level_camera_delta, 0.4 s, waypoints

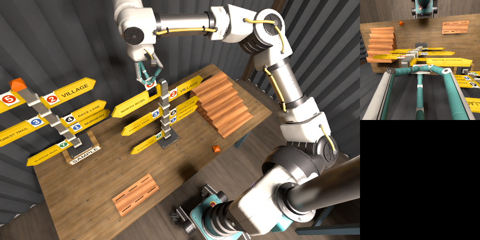R -102 540 523, 8 99 12, -99 9 -9, 0, tips 0 -5 199, 5 2 199, -8 5 200. Base. Camera 1104, 3 84 53, 100 -3 0

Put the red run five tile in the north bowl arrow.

R499508499498500504506t500512496i486493493m516488492 B500500500
